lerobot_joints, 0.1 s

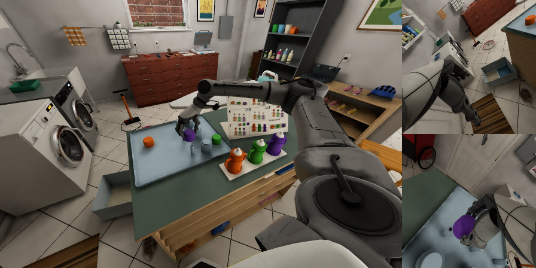R joints 71 68 -66 104 116 -60 -44, 620 -222 145, 1 0 -100, 5 100 0, 49, tips 13 17 134, 26 83 135, 7 82 135, -11 45 62. L joints -14 72 42 134 78 -90 28, 425 525 251, 0 0 -100, -100 0 0, 104, tips 9 10 133, 25 -112 135, 6 -113 135, -11 -113 131. Torso joints 730. Base. Head -27 40. Camera 130 -38 578, 68 -35 -65, -45 -89 0
{"right_j1.pos": 70.9, "right_j2.pos": 68.4, "right_j3.pos": -65.5, "right_j4.pos": 103.5, "right_j5.pos": 116.1, "right_j6.pos": -59.8, "right_j7.pos": -44.5, "right_grip.pos": 47, "right_thumb_x.pos": 13.2, "right_thumb_y.pos": 17.5, "right_thumb_z.pos": 133.8, "right_index_x.pos": 25.9, "right_index_y.pos": 82.8, "right_index_z.pos": 135.3, "right_middle_x.pos": 6.8, "right_middle_y.pos": 82.4, "right_middle_z.pos": 135.0, "right_ring_x.pos": -10.7, "right_ring_y.pos": 44.9, "right_ring_z.pos": 61.6, "left_j1.pos": -14.0, "left_j2.pos": 72.1, "left_j3.pos": 42.0, "left_j4.pos": 134.0, "left_j5.pos": 77.5, "left_j6.pos": -89.5, "left_j7.pos": 28.0, "left_grip.pos": 100, "left_thumb_x.pos": 8.8, "left_thumb_y.pos": 9.9, "left_thumb_z.pos": 133.1, "left_index_x.pos": 24.9, "left_index_y.pos": -112.5, "left_index_z.pos": 134.8, "left_middle_x.pos": 6.5, "left_middle_y.pos": -112.6, "left_middle_z.pos": 135.3, "left_ring_x.pos": -11.4, "left_ring_y.pos": -113.3, "left_ring_z.pos": 131.3, "t1.pos": 729.6, "forward.pos": 0.0, "left.pos": 0.0, "turn_left.pos": 0.0, "pan.pos": -27.0, "tilt.pos": 40.1}

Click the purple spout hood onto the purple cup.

{"right_j1.pos": 68.6, "right_j2.pos": 76.3, "right_j3.pos": -62.5, "right_j4.pos": 105.7, "right_j5.pos": 121.8, "right_j6.pos": -63.3, "right_j7.pos": -50.2, "right_grip.pos": 33, "right_thumb_x.pos": 17.2, "right_thumb_y.pos": 62.5, "right_thumb_z.pos": 117.8, "right_index_x.pos": 23.2, "right_index_y.pos": 58.2, "right_index_z.pos": 129.3, "right_middle_x.pos": 5.9, "right_middle_y.pos": 59.8, "right_middle_z.pos": 127.4, "right_ring_x.pos": -10.7, "right_ring_y.pos": 46.4, "right_ring_z.pos": 60.4, "left_j1.pos": -14.1, "left_j2.pos": 72.0, "left_j3.pos": 41.8, "left_j4.pos": 134.2, "left_j5.pos": 77.2, "left_j6.pos": -89.4, "left_j7.pos": 28.0, "left_grip.pos": 100, "left_thumb_x.pos": 8.8, "left_thumb_y.pos": 9.9, "left_thumb_z.pos": 133.1, "left_index_x.pos": 24.9, "left_index_y.pos": -112.5, "left_index_z.pos": 134.8, "left_middle_x.pos": 6.5, "left_middle_y.pos": -112.6, "left_middle_z.pos": 135.3, "left_ring_x.pos": -11.4, "left_ring_y.pos": -113.3, "left_ring_z.pos": 131.3, "t1.pos": 731.2, "forward.pos": 0.0, "left.pos": 0.0, "turn_left.pos": 0.0, "pan.pos": -27.0, "tilt.pos": 40.1}
